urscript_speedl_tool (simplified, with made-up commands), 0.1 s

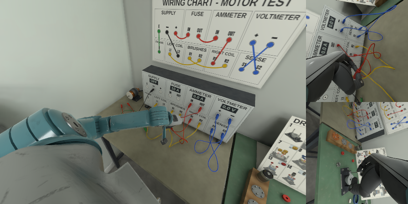R 501 470 -115, 39 92 3, -6 0 100, 11, tips 18 28 106, 17 66 108, 6 43 74. L 91 501 390, -17 91 37, -92 -1 -40, 2, tips 18 -35 106, 18 -58 107, 7 -45 63. Base. Head 46 40. Camera 633, 0 65 76, 100 0 0

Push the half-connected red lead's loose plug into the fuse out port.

right: speedl(in_tool([0.000, 0.000, 0.000, 0.00, 0.00, 0.00]), a=5)
right: rq_move(225)
right: set_thumb([0.000, 0.000, 0.000])
right: set_index([0.000, 0.000, 0.000])
right: set_middle([0.000, 0.000, 0.000])
left: speedl(in_tool([0.000, 0.000, 0.000, 0.00, 0.00, 0.00]), a=5)
left: rq_move(255)
left: set_thumb([0.000, 0.000, 0.000])
left: set_index([0.000, 0.000, 0.000])
left: set_middle([0.000, 0.000, 0.000])
set_base([0.007, 0.015, -0.03])
set_head([0.00, 0.00])
